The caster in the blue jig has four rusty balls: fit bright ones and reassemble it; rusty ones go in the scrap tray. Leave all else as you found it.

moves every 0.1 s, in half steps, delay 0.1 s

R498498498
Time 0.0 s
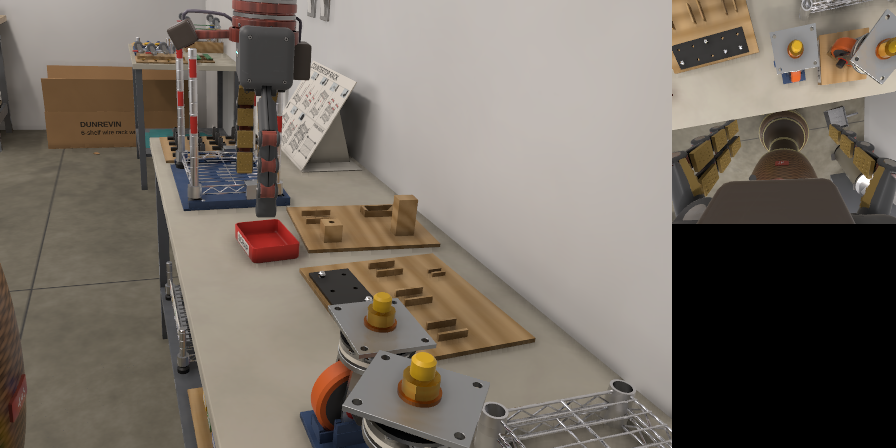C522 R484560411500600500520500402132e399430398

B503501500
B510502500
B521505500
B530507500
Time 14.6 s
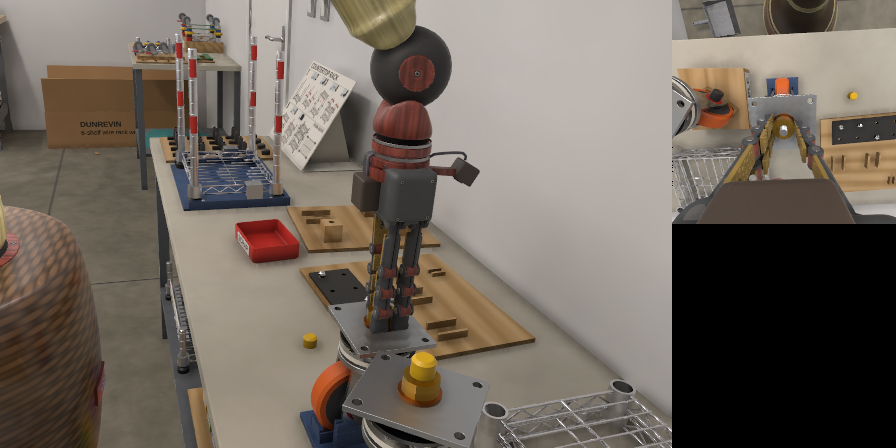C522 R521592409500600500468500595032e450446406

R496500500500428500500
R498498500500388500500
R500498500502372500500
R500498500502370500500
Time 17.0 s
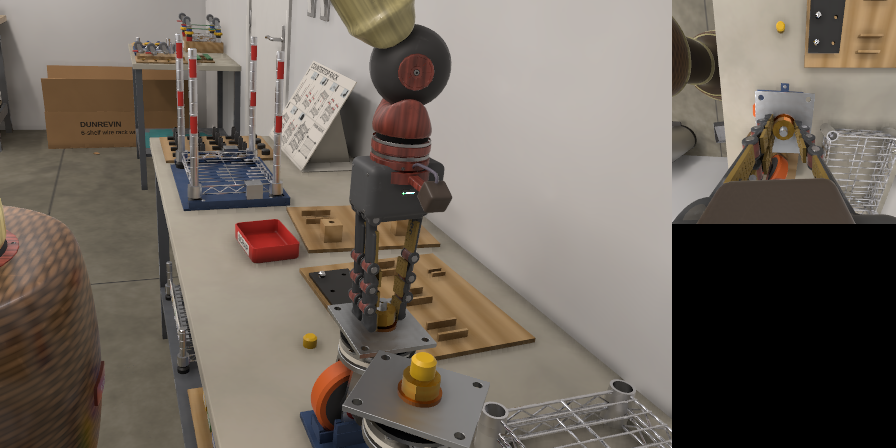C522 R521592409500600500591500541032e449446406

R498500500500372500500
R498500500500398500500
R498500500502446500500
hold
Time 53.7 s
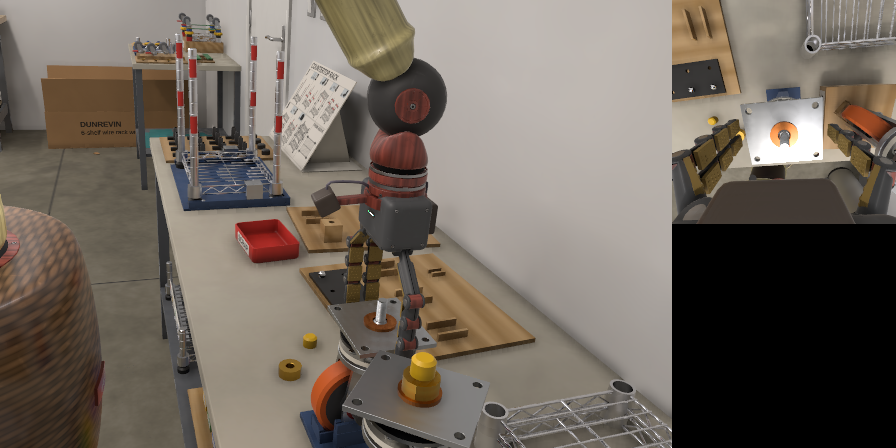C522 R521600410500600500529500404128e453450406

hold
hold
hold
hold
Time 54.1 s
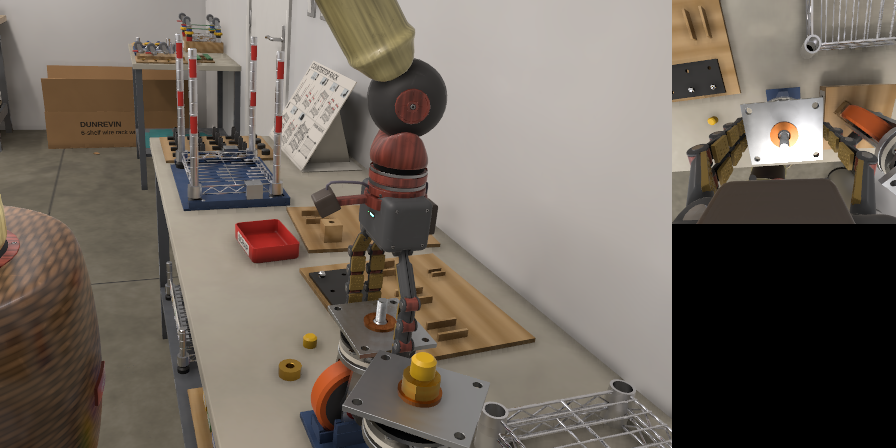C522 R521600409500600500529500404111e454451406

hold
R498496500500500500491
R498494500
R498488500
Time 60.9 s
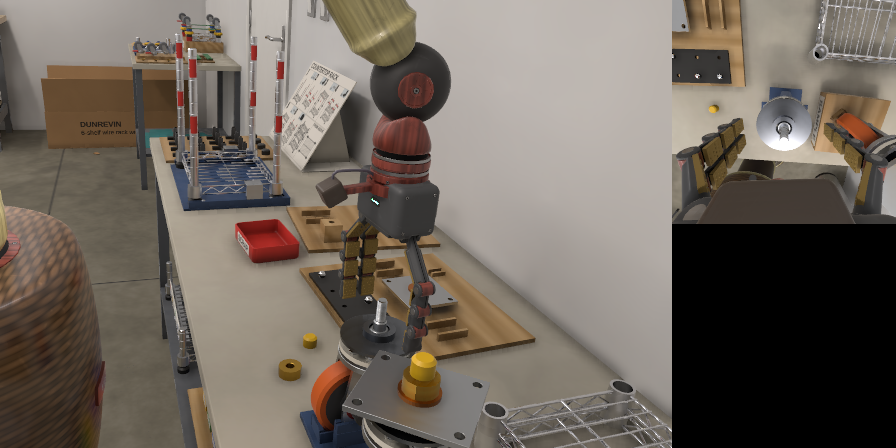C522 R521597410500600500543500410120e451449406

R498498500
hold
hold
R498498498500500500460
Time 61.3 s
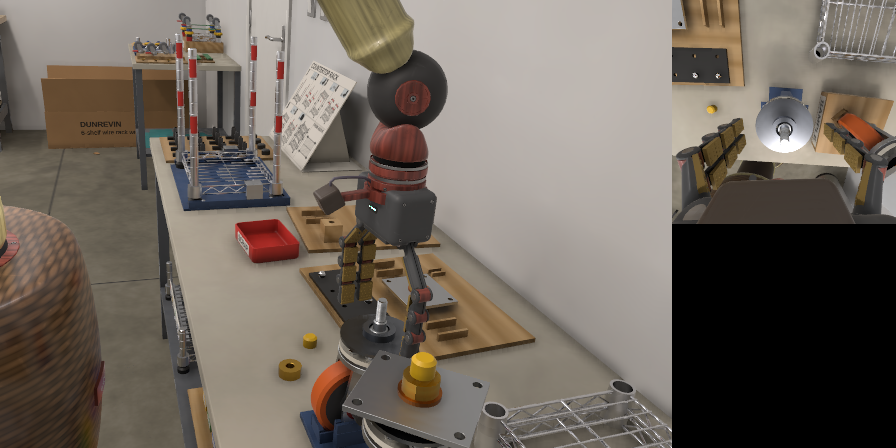C522 R521598410500600500543500410120e452450406

R498496498500500500460
R498496498500500500460
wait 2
R498498500500500500460
R498498500500500500460
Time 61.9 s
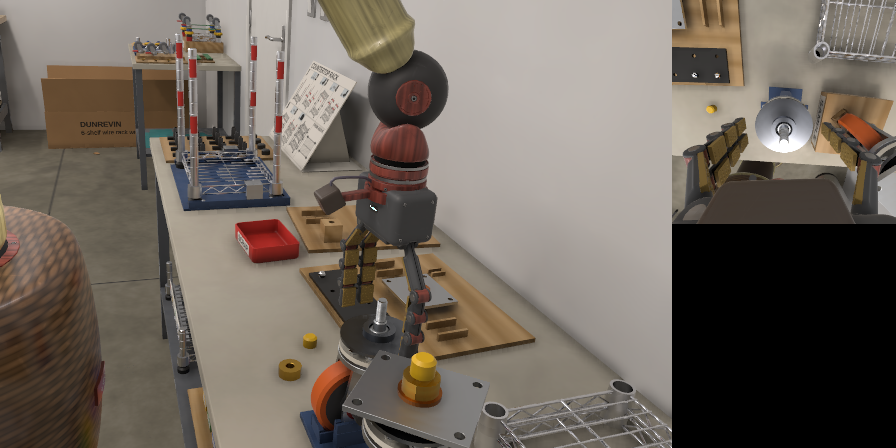C522 R521598409500600500543500410111e452450406

R498498500500500500460
R498496498500500500460
R496498500500500500460
R496500500500500500460
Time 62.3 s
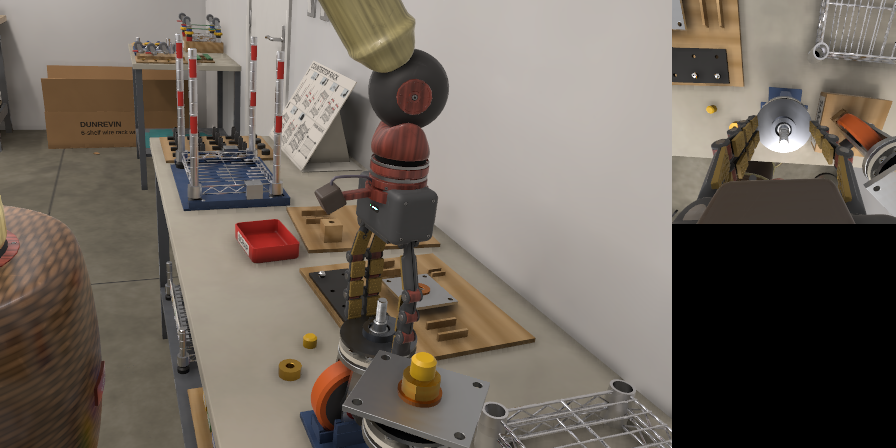C522 R521598409500600500543500410078e452450406

R496504500500500500490
R498504498500500500472
R496506498
hold
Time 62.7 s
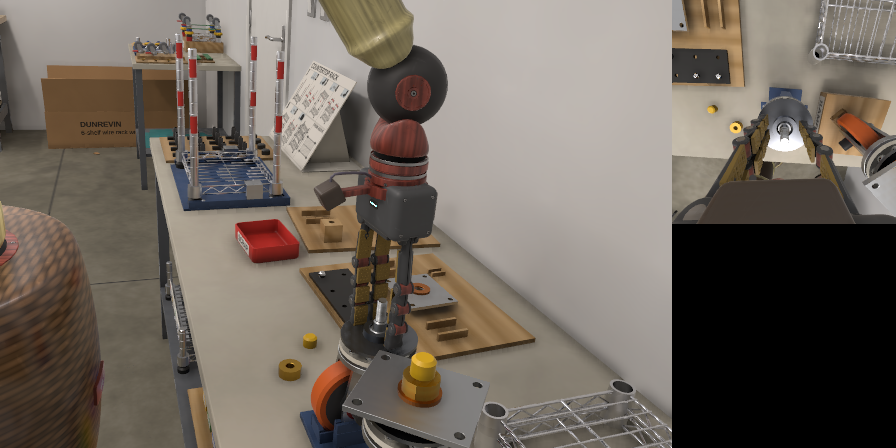C522 R521597410500600500544500410044e452449406

hold
hold
hold
hold
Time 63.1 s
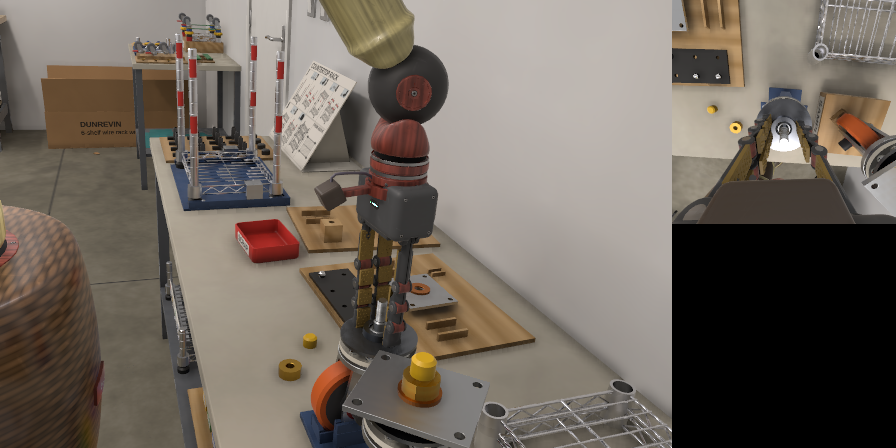C522 R521597409500600500544500410039e452449406

R496506500500500500494
R496502500
R496490500
R496474500
R496450498
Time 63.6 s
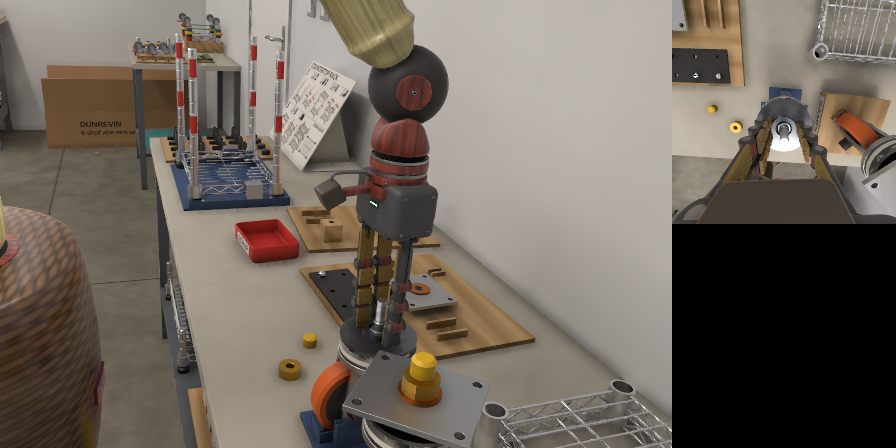C522 R521597410500600500544500410038e451449406

R498432500
R500418502
R509426519
R523444542
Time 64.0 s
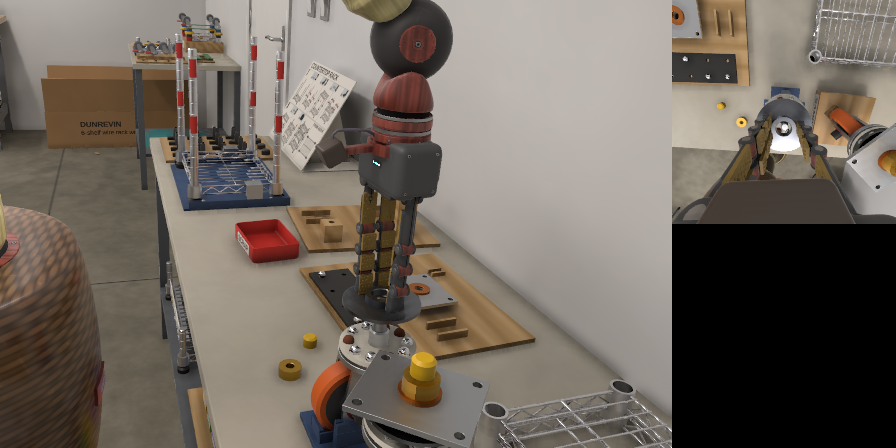C522 R521583410501600500544499410038e444444406

R544470573
R560488598
R567502614
R569512621
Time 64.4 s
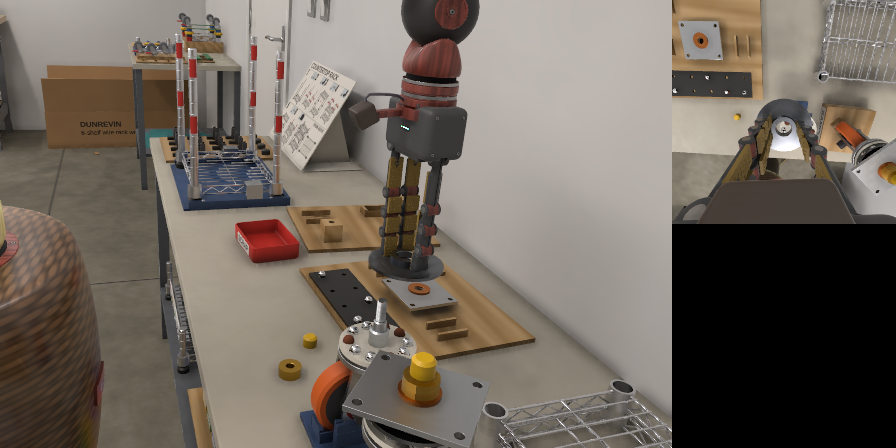C522 R531579426500600499543499410038e447444411

R567524618
R565536614
R562554606
R558572598
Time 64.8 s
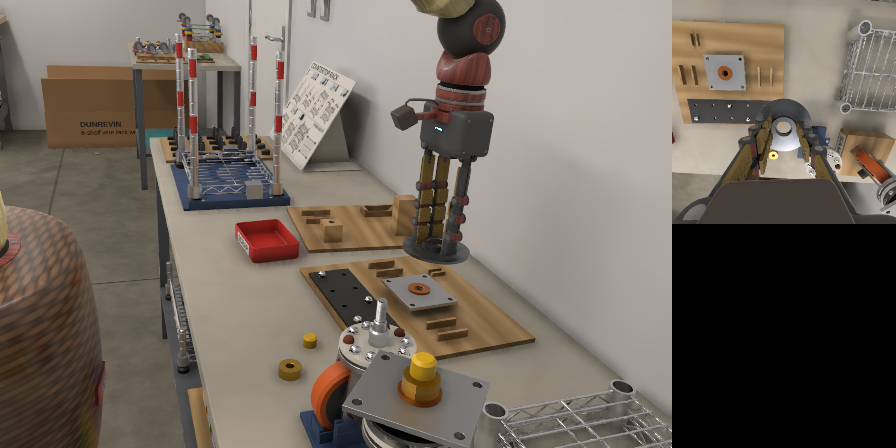C522 R544585450499600499543499410038e460454423

R549592581
R538610564
R525616544
R513612523
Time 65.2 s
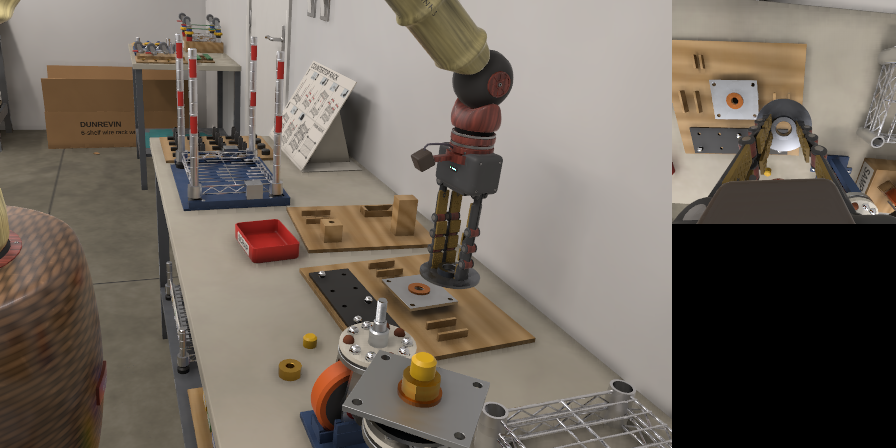C522 R554605466499600499543499410038e473471434

R504596506
R498574498
R498552496
R500532498
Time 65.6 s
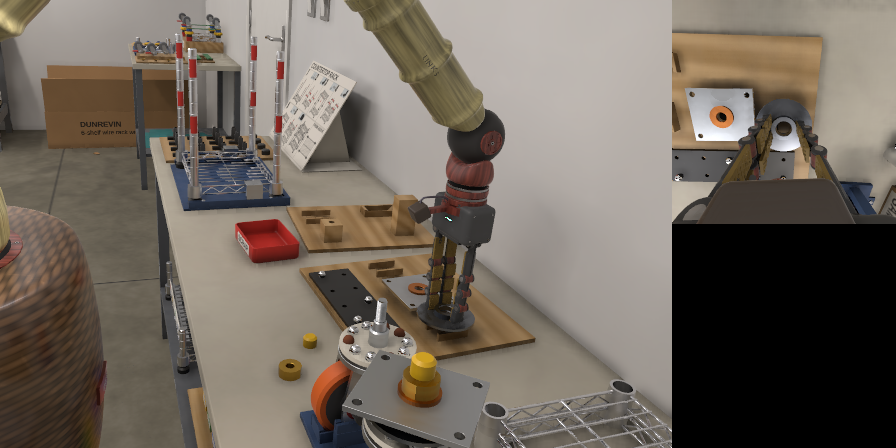C522 R555622468500600499543499410038e480485438

R498518498
R498508498
hold
hold
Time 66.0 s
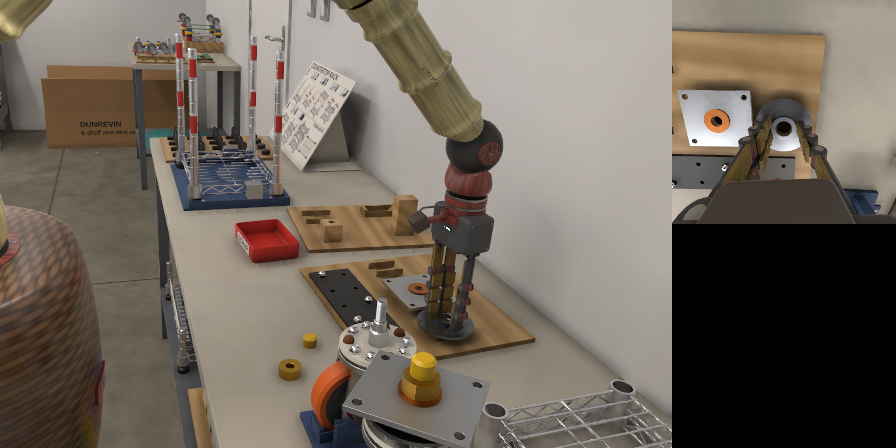C522 R555626469500600500544500410038e481488439

R496504496500500500512
R496498496
hold
R496496496
R496490496
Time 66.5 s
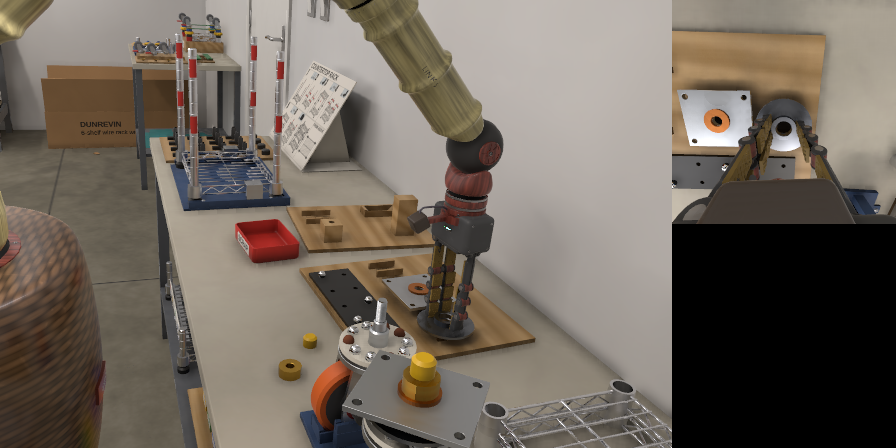C522 R555626469500600500544500410038e481488439

R496476496
R496442496
R495406492500502500500
R489376479500504500500
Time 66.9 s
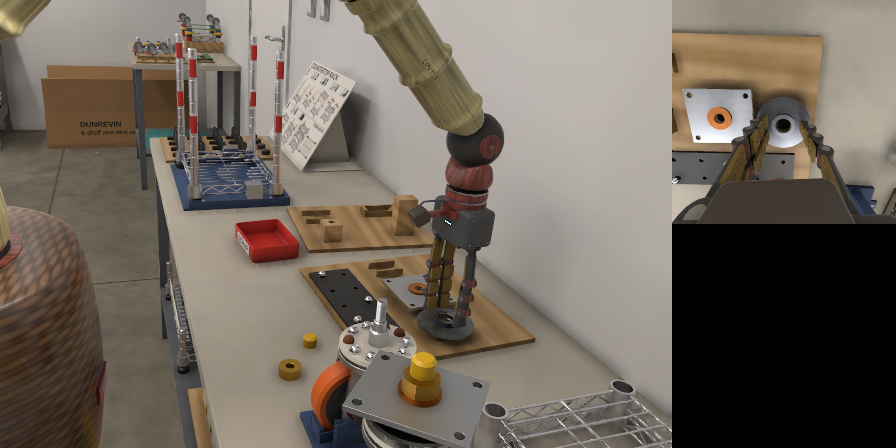C522 R555622468500600500544500410050e480484438

R480366465500508500500
R469368444500510502500
R459380425500514502500
R448398407500520502500
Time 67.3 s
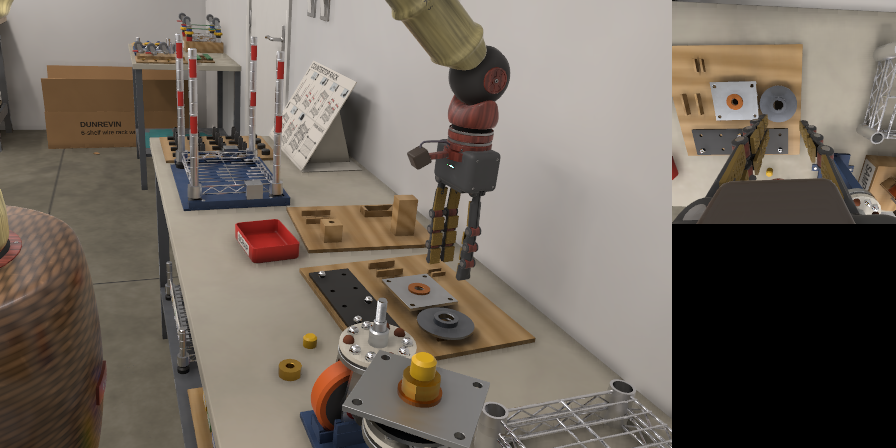C522 R552597462501600500539500408050e470467432

R438418394500522502500
R433440382500524502500
R432456376500526502500
R430472373498526504500
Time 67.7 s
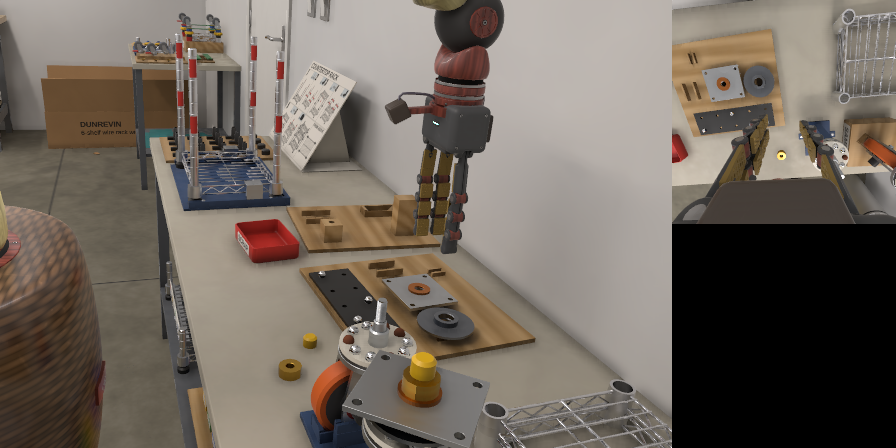C522 R541580442501600501526500403050e456451420

R433484378498526502500
R440502394498522502500
R449516413498518502500
R467526444498512502500
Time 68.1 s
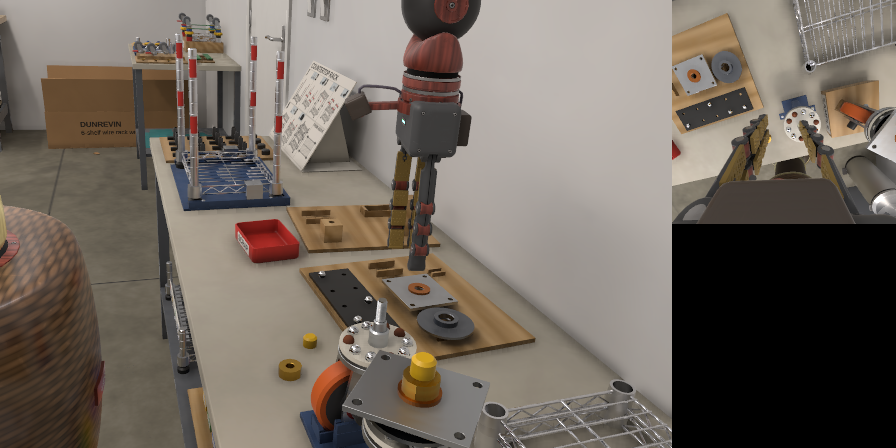C522 R528577419501600501509501400050e445443409

R484530471
R493522490
hold
R498498498
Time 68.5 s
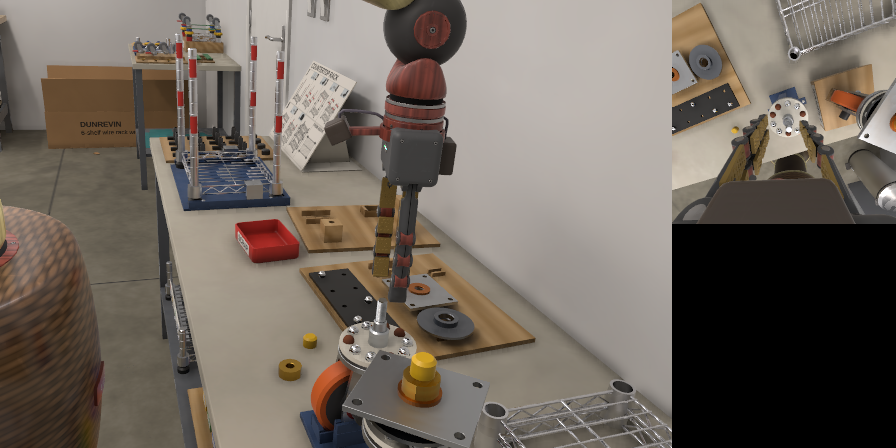C522 R524583411500600500504500400050e445444406

hold
hold
hold
R496494500500488500467
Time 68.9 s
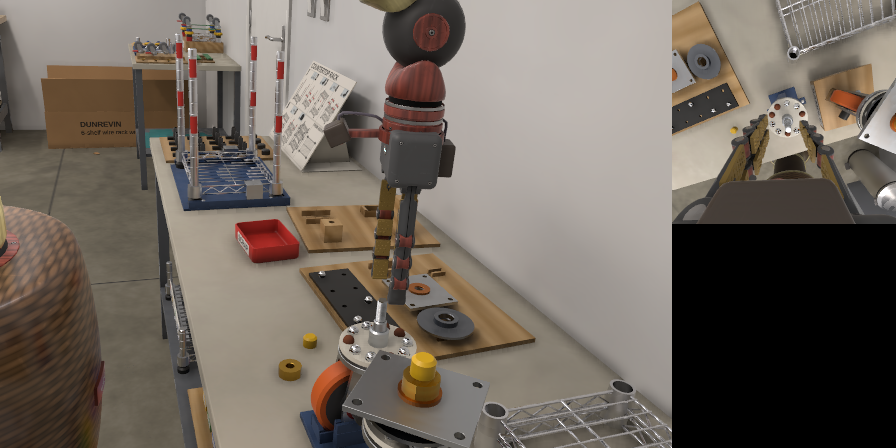C522 R524583411500600500504500400050e445444406

R490492499500472500500
R482494497500446500500
R474496496500420500500
R470498494500398500500
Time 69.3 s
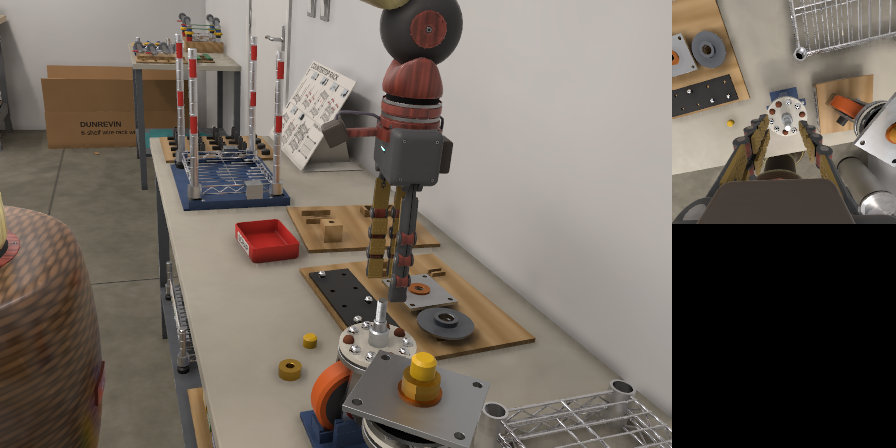C522 R522582411500600500523500403045e444443406

R468496494500388500500
R466498494500386500500
R466500496500388500500
R472502496500402500500
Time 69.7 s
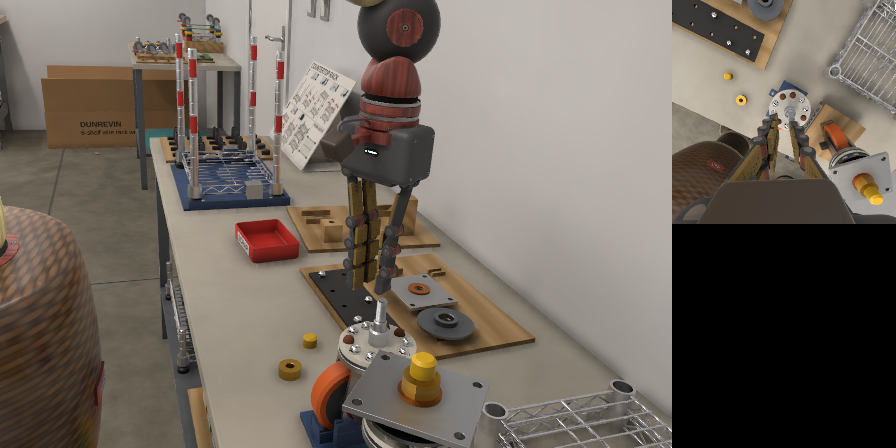C522 R516582410500600500582500443017e440441406

R478508497500422502500
R486522497500452502500
R492538498500476500500
R496554498
